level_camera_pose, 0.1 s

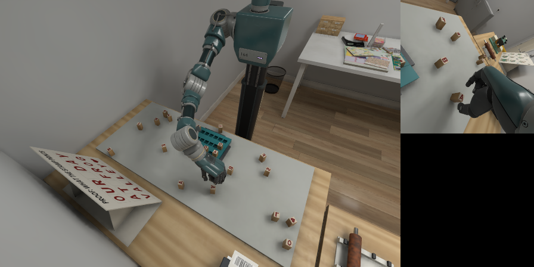R 25 662 356, -4 98 -21, 97 -1 -23, 28, tips 15 17 125, 15 76 126, 6 44 74, -10 40 66, -22 39 59. Base. Camera 1572, -3 74 67, 100 4 0
R506666339496598479597499477028t500500500i500500500m500500500r500500500l500500500 B500500500

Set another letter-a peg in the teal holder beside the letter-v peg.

R506667335496597476598499479028i499500500m500500499
